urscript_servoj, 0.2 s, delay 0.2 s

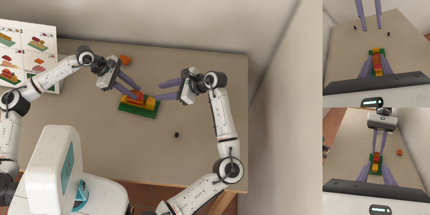R joints 93 44 -75 70 -53 84 -60, 558 -151 156, 2 72 -69, 100 -2 0, 42. L joints 86 20 -72 68 -69 72 -46, 561 -50 100, -1 -70 -72, -100 2 -1, 31. Torso joints 207. Base. Camera -165 -304 1520, 43 9 -90, 24 -97 2
servoj([1.6234, 0.7704, -1.3095, 1.2163, -0.9287, 1.4594, -1.0448]) # right
rq_move(171) # right
servoj([1.4994, 0.3440, -1.2554, 1.1849, -1.2072, 1.2542, -0.8048]) # left
rq_move(194) # left
set_torso([0.207])
set_base([0.000, 0.000, 0.0000])

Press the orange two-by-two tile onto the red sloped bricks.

servoj([1.5015, 0.3390, -1.2573, 1.1770, -1.2064, 1.2610, -0.8034]) # left
rq_move(172) # left
set_base([0.000, 0.000, 0.0002])
